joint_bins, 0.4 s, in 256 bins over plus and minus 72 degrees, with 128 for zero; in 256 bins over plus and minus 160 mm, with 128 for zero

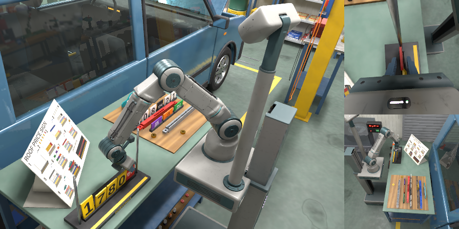R joints -49 43 7 104 -24 61 -17, 353 301 938, -1 -50 -86, -100 1 0, 28. Torso joints 600. Base. Camera -256 1067 1905, 40 -72 -56, -84 -53 9

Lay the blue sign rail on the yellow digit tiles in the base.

130 122 129 127 129 134 125 73 128 128 128 128
